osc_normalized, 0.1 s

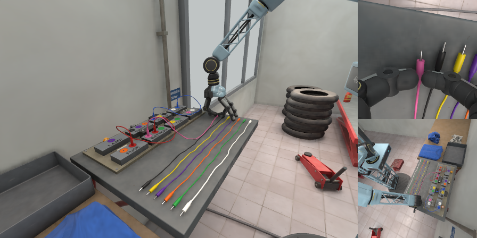R 589 -361 14, -14 2 -99, -99 9 14, 3, tips 0 -11 158, 30 95 176, 0 15 159, -30 95 176. Base. Camera 416 526 378, 39 -84 -39, -91 -40 -5

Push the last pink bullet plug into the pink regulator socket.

[0.022, 0.011, 0.116, 0.009, 0.001, -0.074, 1.00, 0.000, 0.006, -0.003, 0.000, -0.006, 0.000, 0.000, -0.009, -0.006, 0.000, 0.000, 0.000, 0.000, 0.000, 0.000]
